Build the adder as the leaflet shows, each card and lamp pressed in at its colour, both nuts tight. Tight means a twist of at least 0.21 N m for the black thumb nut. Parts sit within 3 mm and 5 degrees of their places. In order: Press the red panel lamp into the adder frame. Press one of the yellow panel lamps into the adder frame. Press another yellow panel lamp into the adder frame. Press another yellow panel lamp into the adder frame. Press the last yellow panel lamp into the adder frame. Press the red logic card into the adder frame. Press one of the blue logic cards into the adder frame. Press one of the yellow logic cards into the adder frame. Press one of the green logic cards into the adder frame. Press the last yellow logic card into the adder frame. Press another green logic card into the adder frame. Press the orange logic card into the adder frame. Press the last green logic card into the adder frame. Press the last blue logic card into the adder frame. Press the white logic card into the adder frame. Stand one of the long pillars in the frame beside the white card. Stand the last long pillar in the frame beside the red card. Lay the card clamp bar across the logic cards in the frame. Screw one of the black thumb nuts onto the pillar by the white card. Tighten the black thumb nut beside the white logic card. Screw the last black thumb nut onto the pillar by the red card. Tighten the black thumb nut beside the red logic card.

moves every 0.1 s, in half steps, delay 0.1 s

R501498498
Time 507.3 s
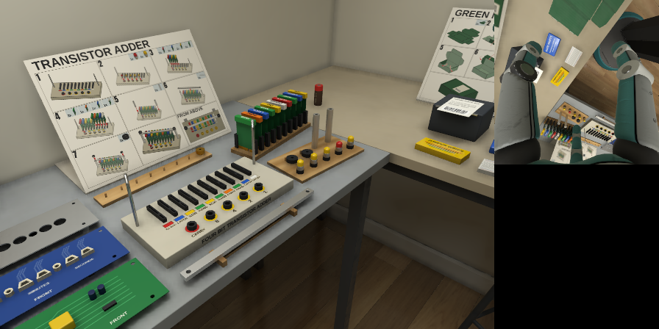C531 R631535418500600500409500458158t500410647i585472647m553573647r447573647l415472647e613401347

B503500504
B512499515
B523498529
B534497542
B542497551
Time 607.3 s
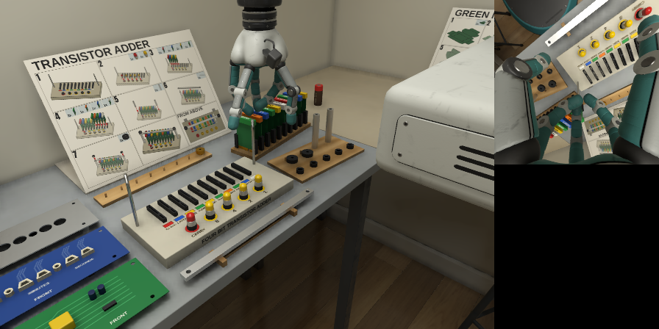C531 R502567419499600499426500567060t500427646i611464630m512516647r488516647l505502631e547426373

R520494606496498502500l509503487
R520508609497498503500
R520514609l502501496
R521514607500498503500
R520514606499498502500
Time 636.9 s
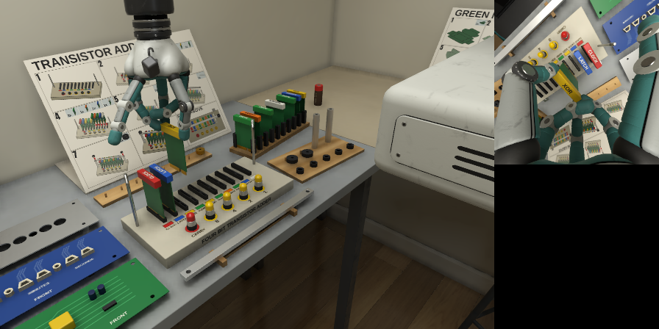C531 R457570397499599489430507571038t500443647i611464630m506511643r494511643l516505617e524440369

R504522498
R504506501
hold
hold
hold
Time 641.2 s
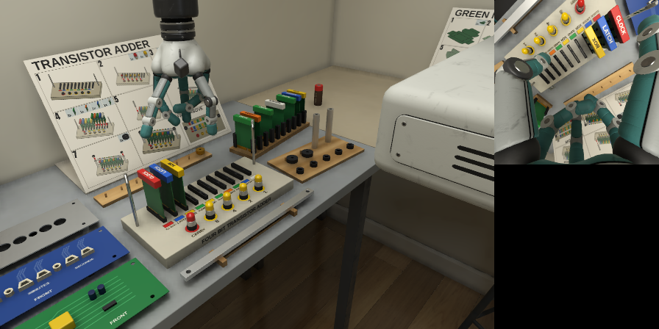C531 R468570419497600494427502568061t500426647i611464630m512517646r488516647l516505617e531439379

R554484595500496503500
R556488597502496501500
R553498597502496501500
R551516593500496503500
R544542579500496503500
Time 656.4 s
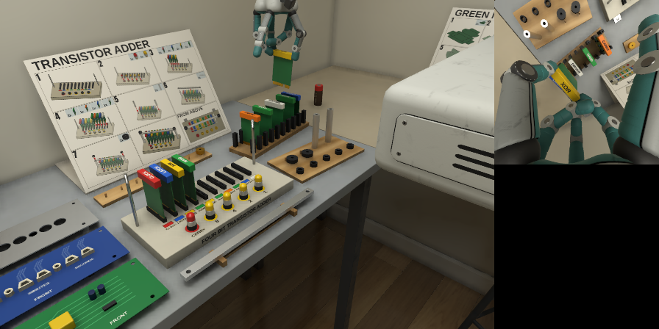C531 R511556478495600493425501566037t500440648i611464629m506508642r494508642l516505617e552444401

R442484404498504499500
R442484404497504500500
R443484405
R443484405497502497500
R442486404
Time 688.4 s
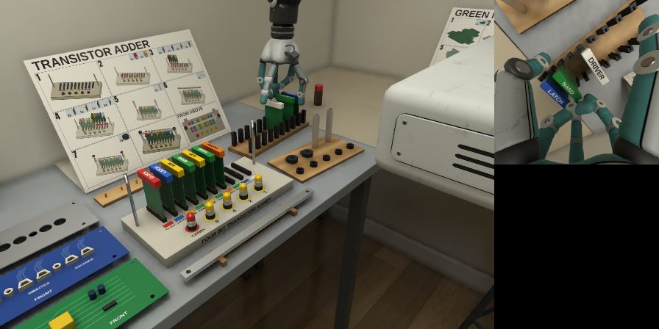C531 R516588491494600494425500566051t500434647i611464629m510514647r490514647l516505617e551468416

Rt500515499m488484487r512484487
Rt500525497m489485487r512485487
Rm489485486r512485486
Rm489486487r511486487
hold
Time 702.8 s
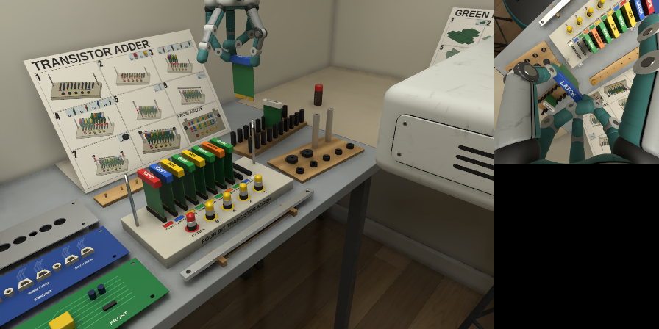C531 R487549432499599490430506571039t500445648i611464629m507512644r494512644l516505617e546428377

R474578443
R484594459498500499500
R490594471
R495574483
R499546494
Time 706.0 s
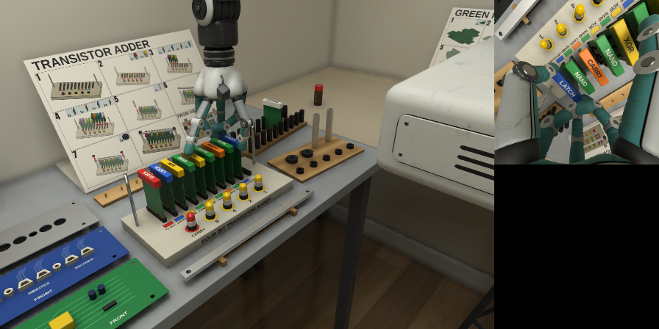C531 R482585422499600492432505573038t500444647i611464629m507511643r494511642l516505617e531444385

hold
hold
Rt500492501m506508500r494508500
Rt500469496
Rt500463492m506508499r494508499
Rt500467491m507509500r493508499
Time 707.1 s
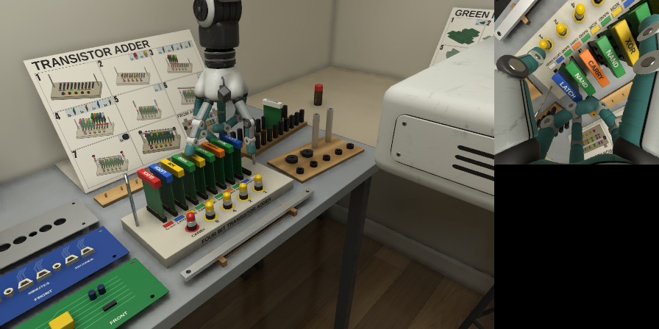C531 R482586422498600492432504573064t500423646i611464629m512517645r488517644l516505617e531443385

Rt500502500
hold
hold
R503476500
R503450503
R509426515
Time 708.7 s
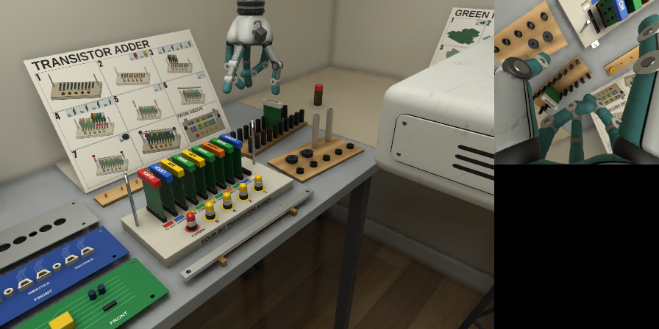C531 R499568462496600493426502567060t500426646i611464629m512517647r488516646l516505617e546445399

R541514590500494503500
R530540568
R519562546502498501500
R509560520
R505540504
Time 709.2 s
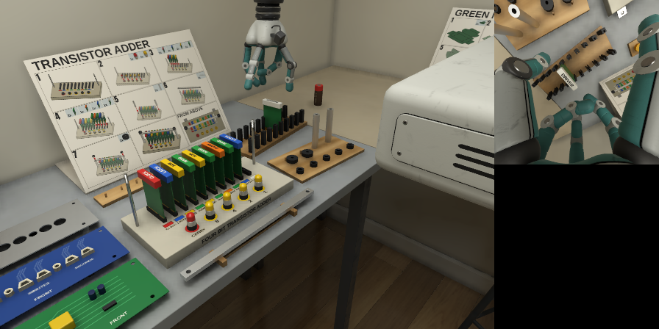C531 R507578481494600493424501564060t500426646i611464629m512517647r488516646l516505617e547459410

R500518497
hold
R501500498
hold
hold
hold
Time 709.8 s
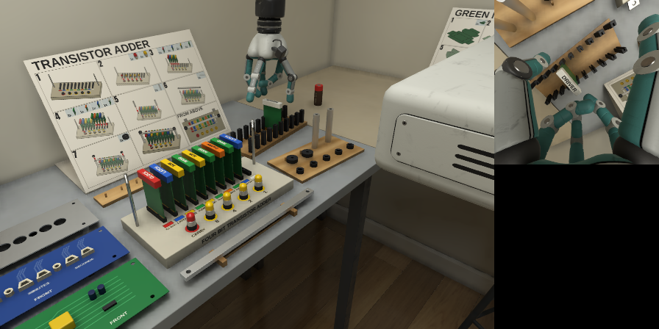C531 R507582481494600493424500565060t500426646i611464629m512517647r488516646l516505617e547460411

hold
hold
R500498497
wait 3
R500510500
R499520502
R499524502
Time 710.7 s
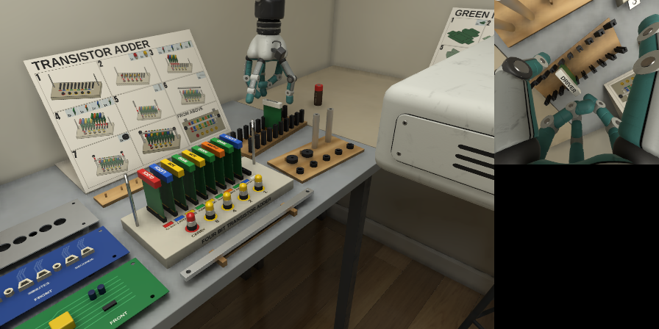C531 R507584481494600493424500565060t500426646i611464629m512517647r488516646l516505617e547461411

R499518502
R500510500
hold
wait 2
Rt500527500m492489497r508489496
Rm489484489r511485490
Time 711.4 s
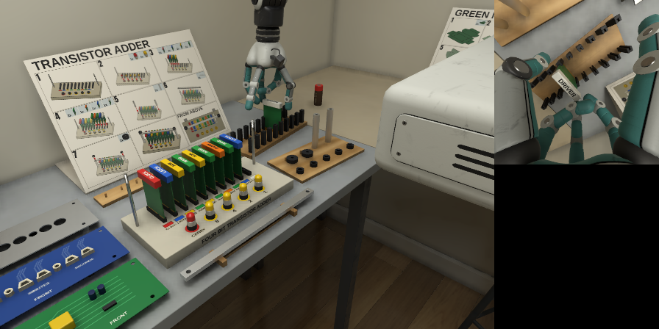C531 R506588482494600493424500565060t500426646i611464629m512517647r488516646l516505617e546464412

Rm489484489r511485490
Rt500517498m489484487r511484487
R501498498t500523497m489484487r511484487
Rm489485486r511485486
Rt500524497m489485487
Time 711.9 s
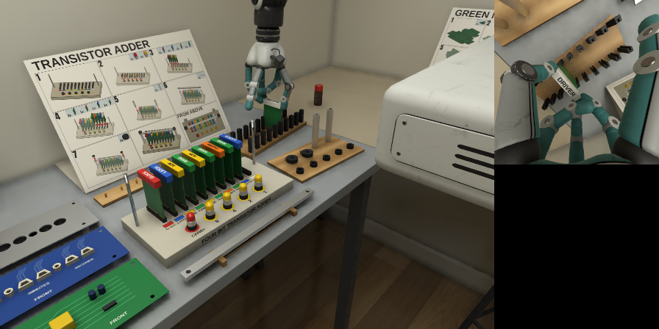C531 R506588482494600493424500565038t500441647i611464629m507509643r494509642l516505617e546464412

Rr510485487
hold
hold
R503478497
R504454495
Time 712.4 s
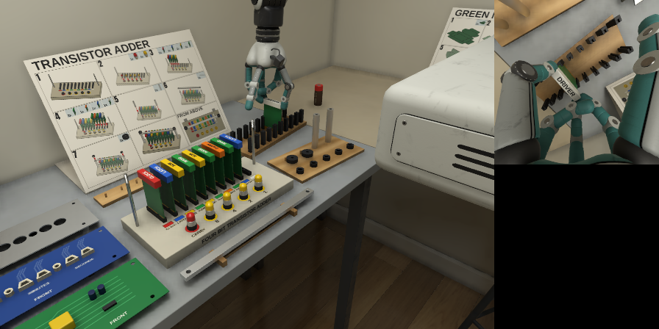C531 R506586481495600493424500565037t500440648i611464629m507508642r494508642l516505617e546463412

R503426497
R497416495
R474430487500502500500
R448454476498502499500
R423476461498504496500
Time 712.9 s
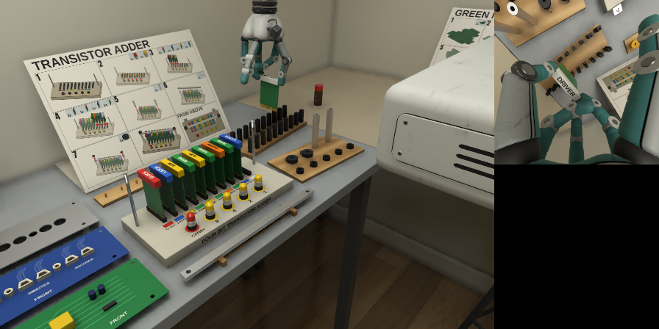C531 R501569479495600493424500565037t500440648i611464629m507508642r494508642l516505617e546454406

R411486448498504496500
R413492429497504497500
R425492418498504499500
R448492406498504499500
R468494397497504497500
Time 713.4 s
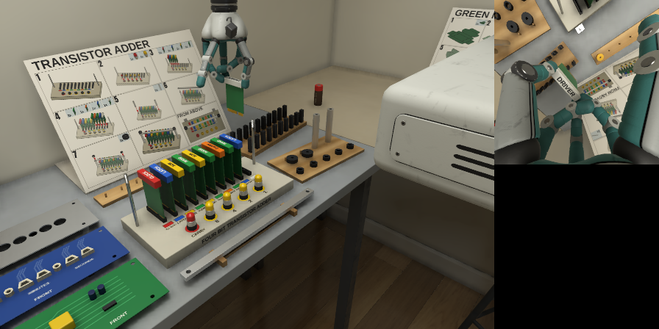C531 R481567463497600492427503568037t500440648i611464629m507508642r494508642l516505617e537453400

R492492393496504499500
R510492392496504499500
R529492397497504497500
R536498408497504497500
R533512431
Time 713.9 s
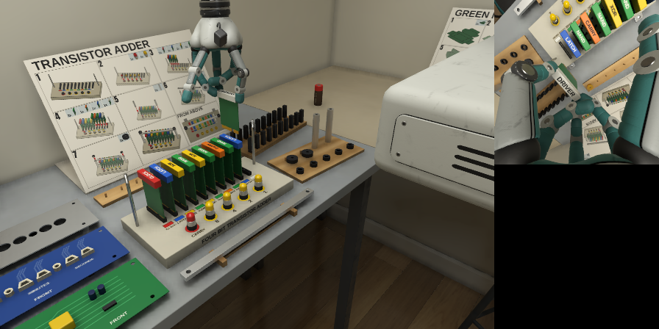C531 R482566433499599490430506571037t500440648i611464629m507508642r494508642l516505617e538437384

R524528458
R514538480
R508538493
R504522498
hold
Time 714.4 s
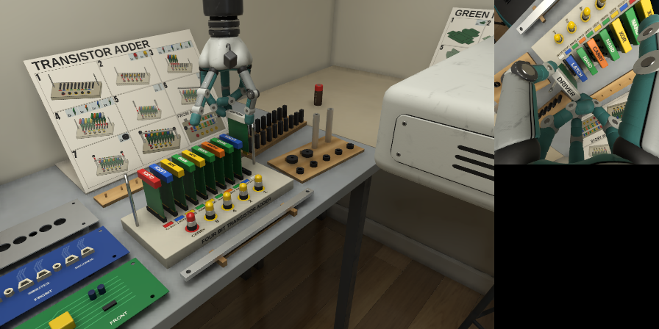C531 R485575427499599489430507571037t500440648i611464629m507508642r494508642l516505617e536438384

hold
hold
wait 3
R504498501
hold
hold
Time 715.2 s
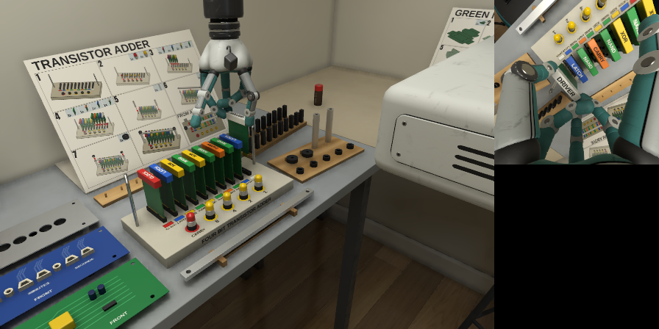C531 R486574427499599489430507571037t500440648i611464629m507508642r494508642l516505617e537438384

hold
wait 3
R503518500
R504538501
R504544501
R503536500
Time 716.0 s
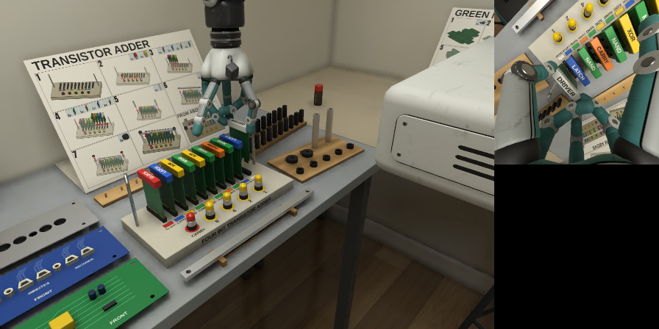C531 R486581427499599489430507571037t500440648i611464629m507508642r494508642l516505617e534442386

R503526500500502500500
R503522500
R504524498500500500500
R504530498
R504526498
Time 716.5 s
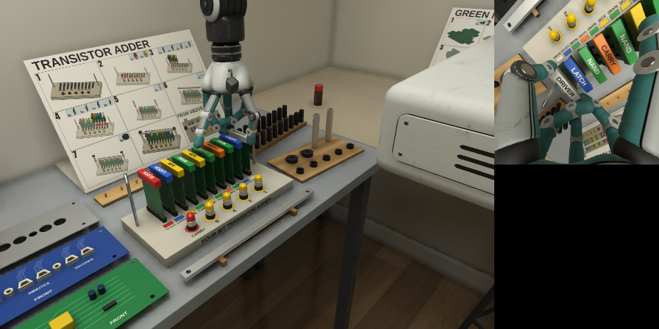C531 R486586427500599488430508571037t500439648i611464629m506507641r494507640l516505617e532445389

R504516498
R505508497
R505502497
R505500497
hold
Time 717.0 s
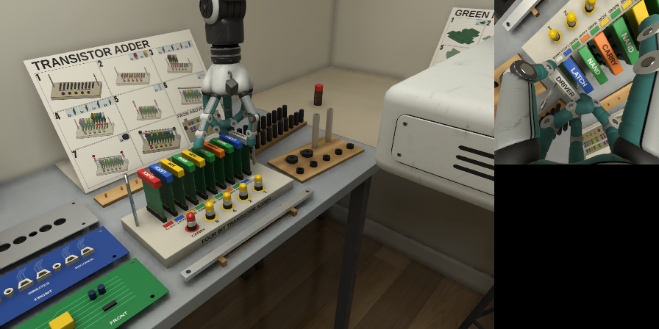C531 R486586427500599488430508571037t500439648i611464629m506506641r494506640l516505617e532445389

hold
Rt500502500m500501498r499502499
Rt500477497m506508500r494508500
Rt500471495
Rt500472494m506508500r494508500
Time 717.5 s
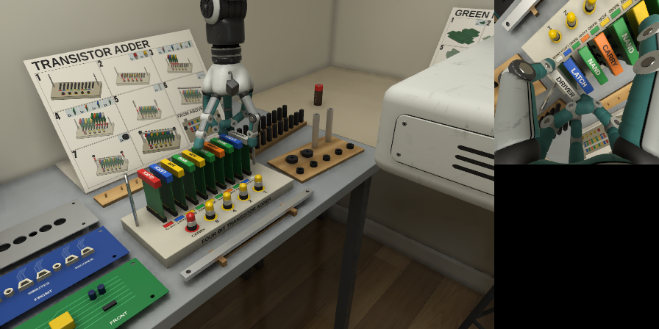C531 R486586427500599489430508571056t500422646i611464629m510512641r491512640l516505617e532445388

Rt500496499m506509502r493509503
Rt500510503m502504504r497505505
Rt500514504m499500504r501499504
Rt500510502
Rm498498502r502498502
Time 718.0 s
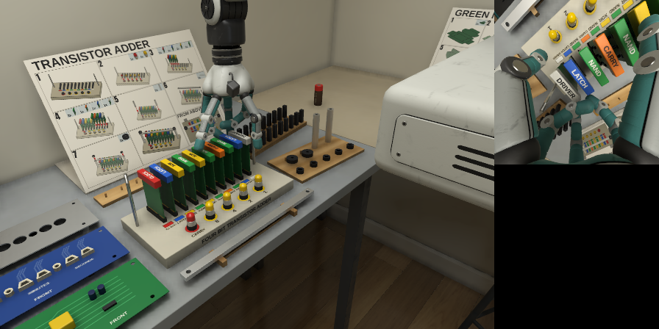C531 R486586427499599489430508571065t500423646i611464629m514518645r486518645l516505617e532445388

hold
Rt500501500
hold
R502496501
R503478500
R503460500
R503454500
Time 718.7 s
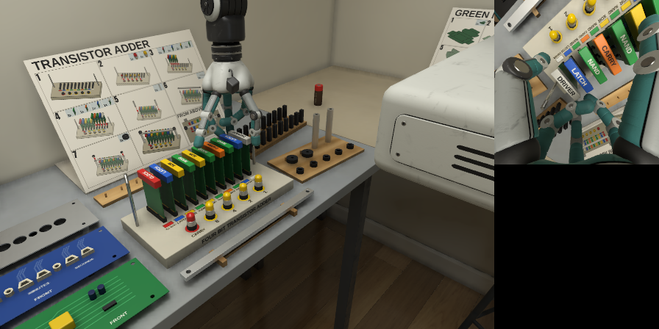C531 R486582427499599489430507571061t500426647i611464629m512516646r487517646l516505617e534442387

R503462500
R502478501
hold
hold
hold
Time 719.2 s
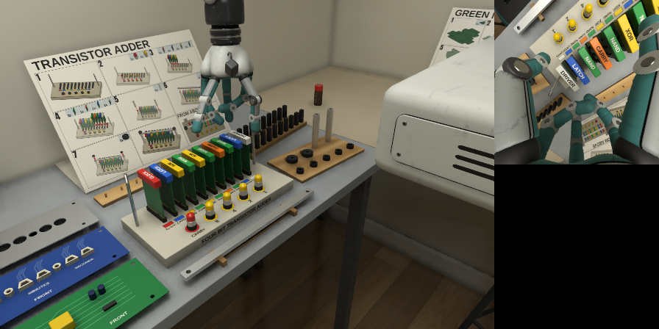C531 R486577427499599489430508571061t500426647i611464629m512516646r488517646l516505617e535440385

R516478505500498500500t500509500i501499500m501502500r499502500l481494521
R531458515t500513500l425475537
R553456527503496500500t500514500i501500500l373459509
R571470537506494499500t500512500
R584492545506490499500t500512500
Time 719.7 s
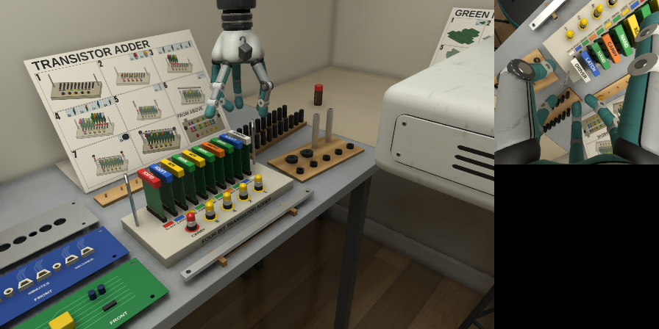C531 R496570432500600491428506569054t500441647i613463629m513518646r487519646l411471646e543434384

R594510553506490499500t500512500
R600518555507490501500t500512500
R600518555507490501500t500511500l498499498
R599518552507490501500t500511500
R598518551507490501500t500511500
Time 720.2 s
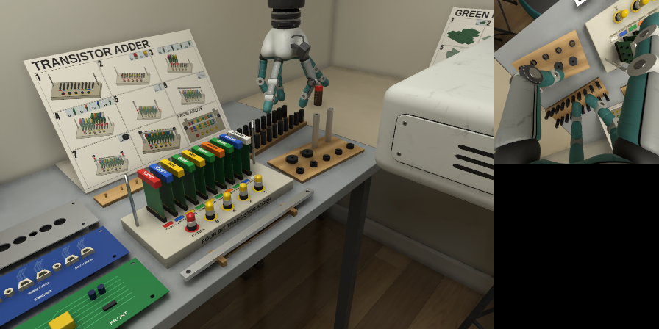C531 R519573445500600496422502563043t500457647i613464629m513518646r486519646l387464629e551433389

R587522545506492499500t500512500
R569528538506494499500t500512500
R541532523504496498500t500512500
R516534508t500508497i499500501m495494497r505493497l501500501
R503522500t500501500i500499500m500501500r500500501l500500499
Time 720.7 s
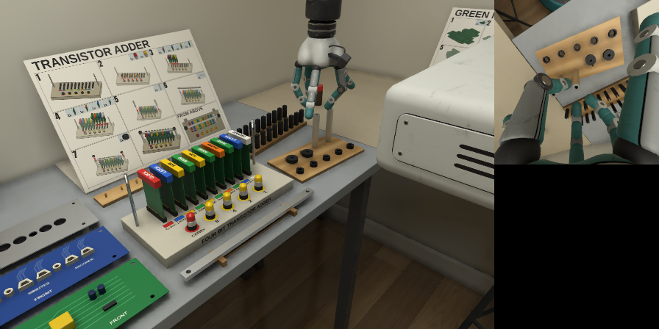C531 R536581454500600500419500558031t500474647i613464629m513518646r487519646l387464629e559436397

Rt500501500i500499500
Rt500507497i499500501m498497498r502497498l501500500
Rt500500501i500501500m501501501r499502500l498499498
Rt500500501m501501501l498499498
Ri501500499
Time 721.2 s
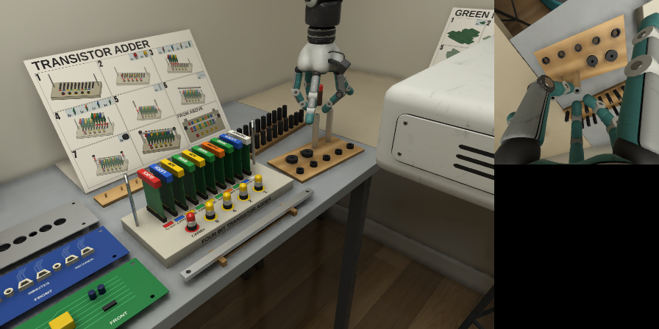C531 R536583454500600500419500558027t500478646i611464631m512517646r488517646l391464633e558438398

Ri503499497l496499496
hold
Ri503499497
Rl497499498
hold
R500498497l496499497
Rl498499498
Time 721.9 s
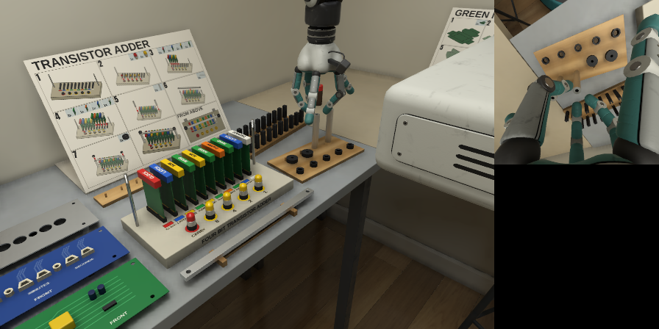C531 R536583454500600500419500558029t500477647i612464630m513518647r487519646l389464631e558438398

hold
hold
Rl499500499
hold
hold
R503510497t500504500i501500499m498497500r501498500
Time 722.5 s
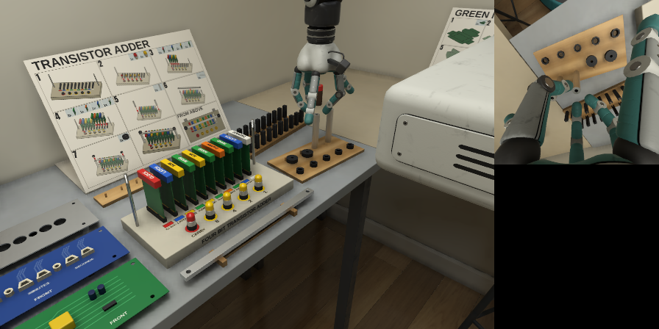C531 R536583454500600500419500558029t500477647i612464630m513518647r487519646l389464631e558438398

R503522497t500505500m497496500r502497501
R503524500t500505500m497496500
R503518500t500505500m497496500r503496500
R501510498t500505500i502499498m497496500r503495500
R501502498502498501500t500505500m497495500r503495500
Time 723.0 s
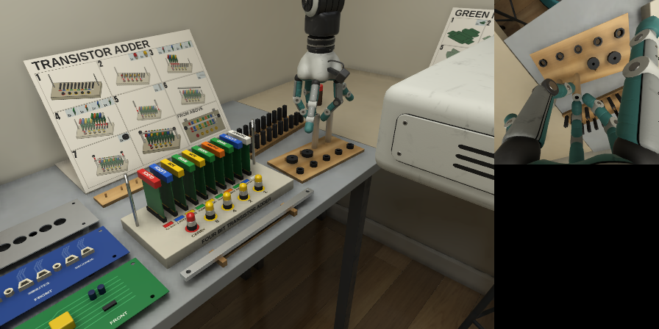C531 R536588454500600500419500558017t500484647i611464631m509513647r490514647l389464631e557441401

Rt500505500m497495500r503495500
R501498498500502500500t500506500m497495500r504495500
Rt500505497m497496497r503496497
R501494498500500500500t500512492i498500501m493490493r507491493l501500501
R500472497t500519485i495501504m489485487r511485487l504501503
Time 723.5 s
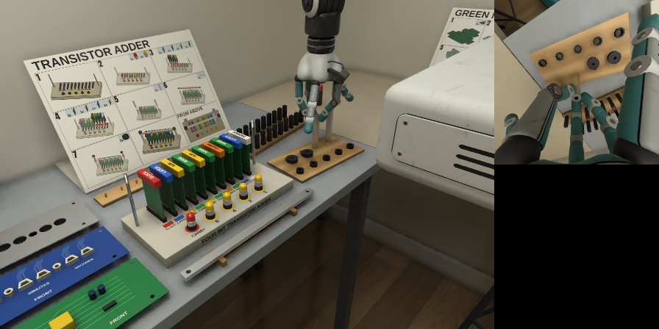C531 R536588454500600500419500558011t500487647i611464630m508511647r491511647l389464631e557441401

R497444495t500521485i493502506m488484487r512484487l507502506
R483418486i494502505r512485488l507502506
R466404475t500520487i496502503l506502505
R448408463i497501502l505502504
R437418454l504501503
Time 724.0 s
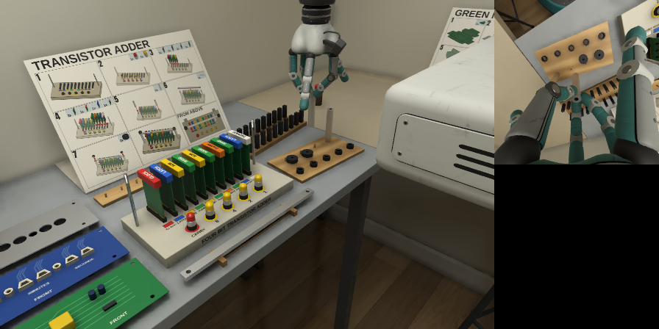C531 R529568449500600501419500558009t500488646i600468640m507510647r492510646l397467638e559429387

R429424450
R428426449
R428426449
R429430450
R433442453
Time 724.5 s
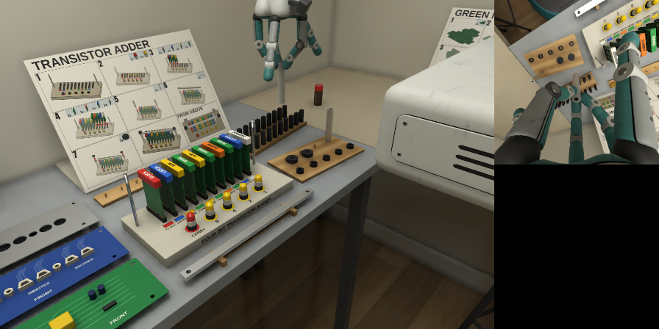C531 R509548436500600501419500558009t500488646i597468642m507510647r492510646l400467640e557422372

R436462456i502499498l501501500
R451504465
R469544478
R488556490t500519487r513486488l504501502
R498544496l507502504
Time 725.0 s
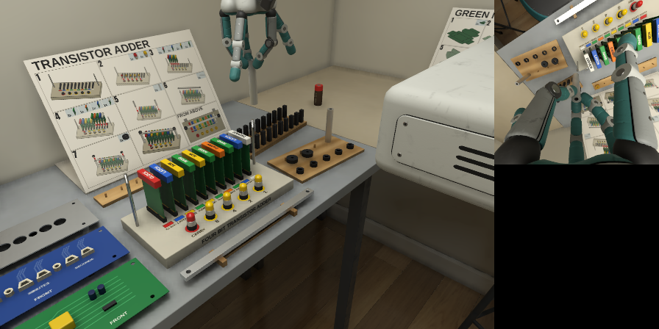C531 R497551429501600500419500558009t500488646i595469643m507510647r492511646l402468640e551423372

R504524498
hold
Rl503501502
hold
hold
hold
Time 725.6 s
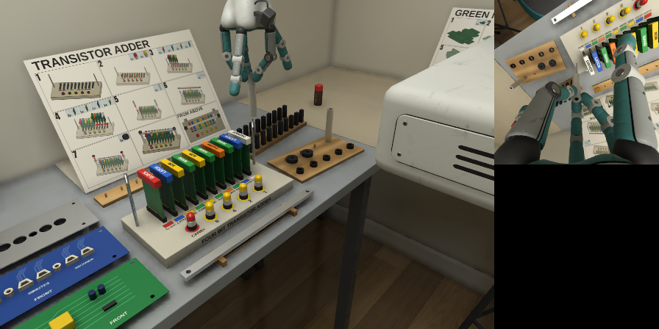C531 R498555429500600500419500558009t500488646i594469643m508510647r492511646l409471645e550424373

Rm487485487l499500499
R503498503
hold
R503498500l501500500
Rl503501501
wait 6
R503502500
R503504500500500503500
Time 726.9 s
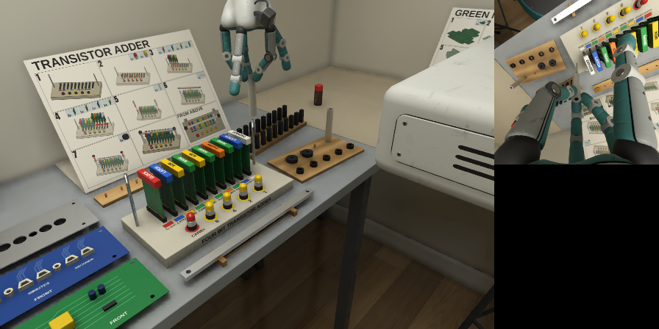C531 R498555429500600500419500558009t500488646i594469643m507510646r492511646l411471645e550425373

R503506500502500504500
R503506500502500504500
R503508500
R503508500
R503508500
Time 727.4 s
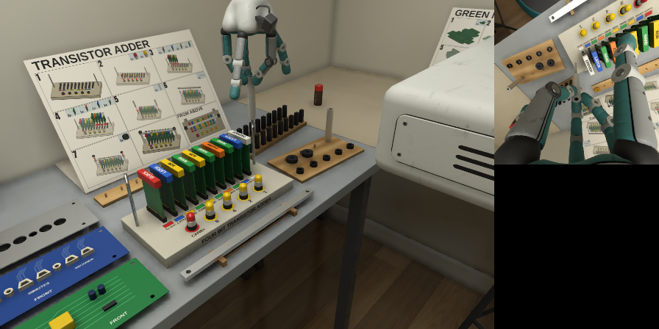C531 R498557429498600501419498558009t500488646i594469643m507510646r492511646l411471645e550425374

R503508500
R503506500
hold
R503500500
hold
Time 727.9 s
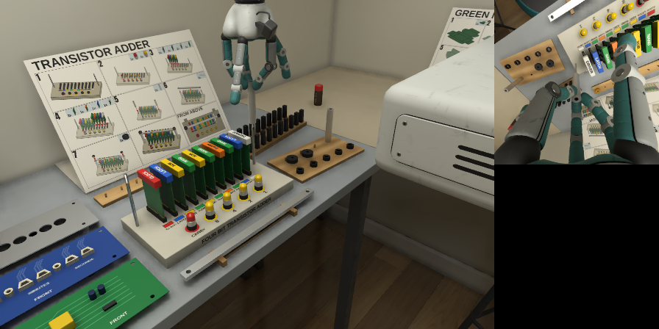C531 R497559429498600501419498558009t500488646i594469643m507510646r492511646l411471645e549425374

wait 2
R503522500
R503550500
R502574501
R502582501
R503580500
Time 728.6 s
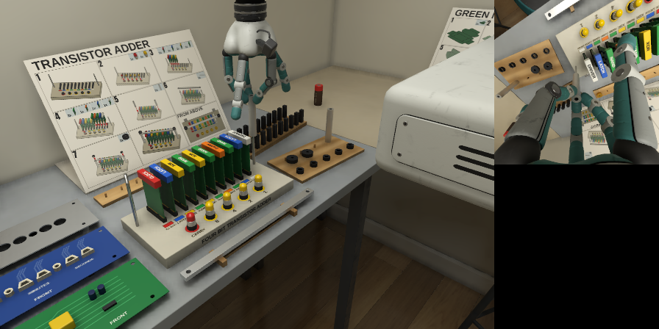C531 R497571429498600501419498558009t500488646i594469643m507510646r492511646l411471645e543432381

R503568500
R503546500
R503524500
R503508500
hold
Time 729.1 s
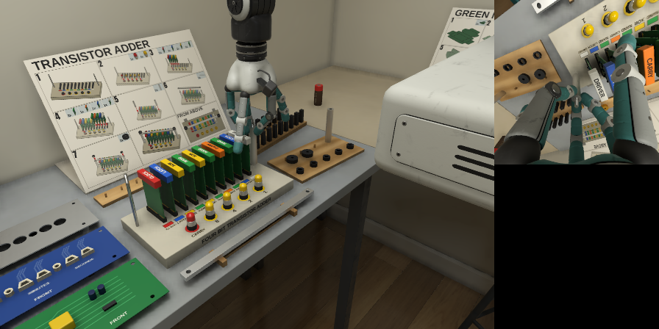C531 R497584429498600501419498558009t500488646i594469643m507510646r492511646l411471645e539438386

Rt500519488m486485487
hold
Rt500514492i504499497m489489491r510489492
Rt500505497i501500499m496496497r503496497
Rt500500499i501500500m501500500r500501500
Rt500499500m501500500r500501500
Rm500501500r500501500
